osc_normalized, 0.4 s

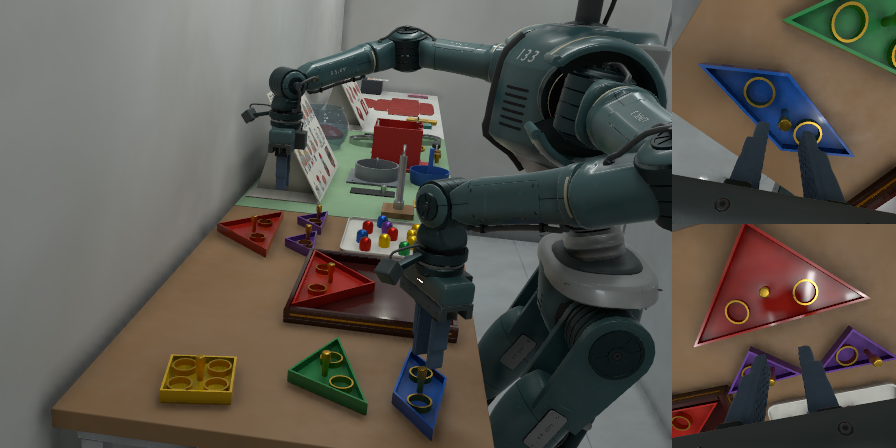R 542 -227 123, 0 0 -100, 0 -100 0, 28. L 234 343 69, -1 0 -100, 47 -88 0, 28. Base. Camera 297 1179 517, 8 -94 -32, -99 -11 8

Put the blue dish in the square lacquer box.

[0.000, 0.000, 0.000, 0.000, 0.000, 0.000, 0.49, 0.024, 0.017, -0.101, 0.000, -0.008, 0.002, 0.49, 0.000, 0.000, 0.000]
